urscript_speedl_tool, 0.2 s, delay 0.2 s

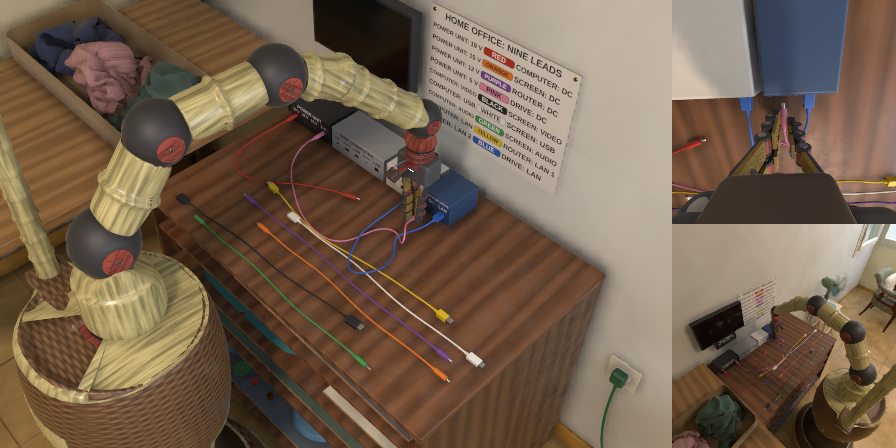R 155 1323 1338, -1 100 -1, 68 0 -74, 9. Base. Camera 2063, -2 71 70, 100 2 0

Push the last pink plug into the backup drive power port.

speedl(in_tool([0.019, 0.001, -0.004, 0.00, 0.00, 0.00]), a=5)
rq_move(245)
set_base([0.000, 0.000, 0.00])
